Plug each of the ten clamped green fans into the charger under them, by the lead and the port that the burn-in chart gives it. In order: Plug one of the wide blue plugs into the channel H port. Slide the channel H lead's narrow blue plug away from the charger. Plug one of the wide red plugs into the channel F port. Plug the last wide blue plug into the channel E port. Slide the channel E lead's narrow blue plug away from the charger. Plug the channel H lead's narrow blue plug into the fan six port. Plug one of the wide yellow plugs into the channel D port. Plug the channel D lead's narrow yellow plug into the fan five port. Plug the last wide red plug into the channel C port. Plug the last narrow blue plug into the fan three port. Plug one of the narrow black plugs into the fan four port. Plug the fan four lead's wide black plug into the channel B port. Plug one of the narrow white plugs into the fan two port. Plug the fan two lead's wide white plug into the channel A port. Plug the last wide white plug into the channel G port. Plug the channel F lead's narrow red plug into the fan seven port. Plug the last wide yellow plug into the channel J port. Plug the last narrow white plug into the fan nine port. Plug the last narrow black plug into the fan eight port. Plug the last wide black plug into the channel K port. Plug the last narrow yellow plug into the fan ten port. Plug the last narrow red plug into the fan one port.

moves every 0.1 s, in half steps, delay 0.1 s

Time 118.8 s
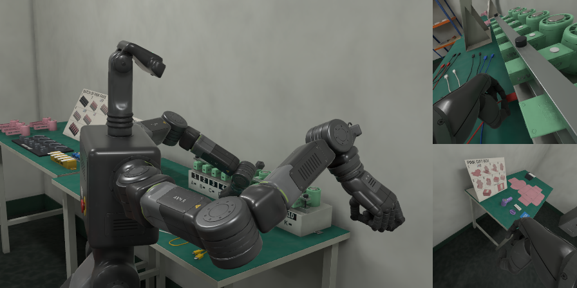C514 R578609522507596529584510446014t517527606i517567608m506544575r490540566l478539560e500590471 L518685747524594523568500427000t517461605i519448607m507455563r490457556l478458551e457602721

L507496505t503482488i504517488m500500501r500500501l500500501
L500496500500500500500t502492496i501505495m500499503r500500503l501501503
L498498500t501506500i499491500m500501506r500502507l501502507
L500498498498502502500t500511502i498485501m500502509r500502508l500502504
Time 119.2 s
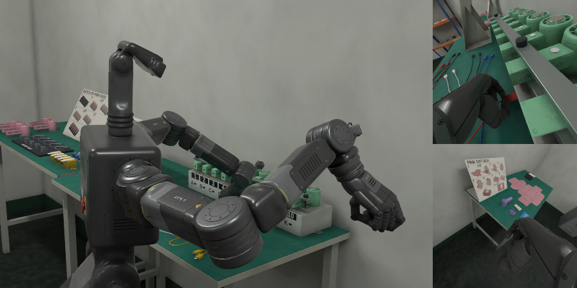C514 R578609522507596529584510446014t517527606i517567608m506544575r490540566l478539560e500590471 L518685747524594523568500427000t517461606i519448607m507455564r490457557l478459552e457601721

L498498498498506500500t501514503i498485501l500501502
L496496497500512498500t501513503m500500505r500501503l500500502
L494498497500514498500t501506500i500498500r500500502
L494498497500514498500t500500499
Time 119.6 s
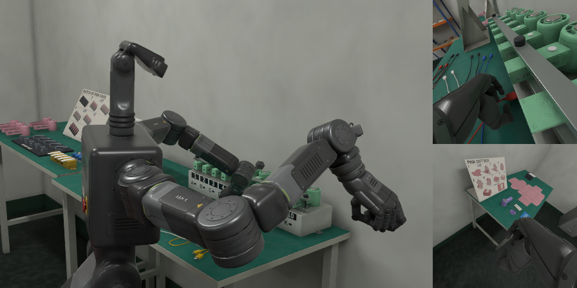C514 R578609522507596529584510446014t517527606i517567608m506544575r490540566l478539560e500590471 L519685747525594522565500424015t518474608i517432607m507457573r490459565l478461556e456601722

L496498497500510500500r500500501l501500502
Lt499498499
hold
Lt500499500
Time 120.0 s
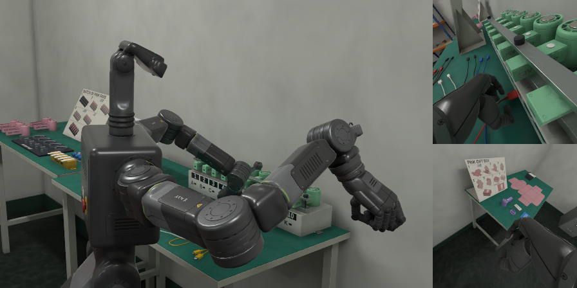C514 R578609522507596529584510446014t517527606i517567608m506544575r490540566l478539560e500590471 L518685746527594520560500420015t517474607i517433608m507456574r490460566l479461559e453601723

hold
L494488497e498488502
L489470492
L485442485500508500500
L485414481498522500500
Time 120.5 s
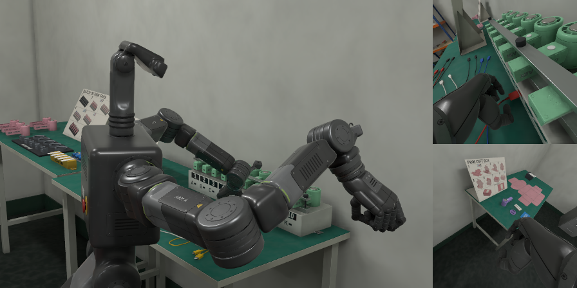C514 R578609522507596529584510446014t517527606i517567608m506544575r490540566l478539560e500590471 L517683746527594520560500420014t517473607i517433608m507456574r490460566l479461559e452599723

L490394478496534499500
L496386477494542499500
L499386475494546501500
L503386476494550501500
